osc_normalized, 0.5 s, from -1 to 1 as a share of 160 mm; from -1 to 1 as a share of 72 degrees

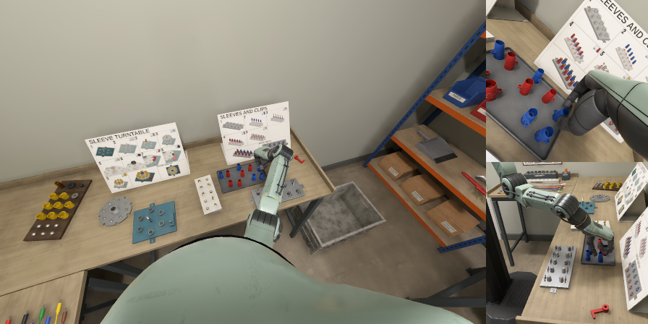R 671 -297 54, 3 1 -100, 98 18 3, 14, tips 20 33 149, 20 79 150, 8 52 90, -13 48 80. Base. Head -17 52. Camera 102 -22 884, 59 -18 -79, -29 -96 0

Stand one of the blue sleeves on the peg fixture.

[0.002, 0.001, -0.033, 0.000, 0.000, 0.000, 0.86, 0.003, 0.034, 0.002, 0.009, -0.029, 0.001, 0.000, 0.000, 0.000, 0.000, 0.000, 0.000, 0.000, 0.000, 0.000, 0.000, 0.000]
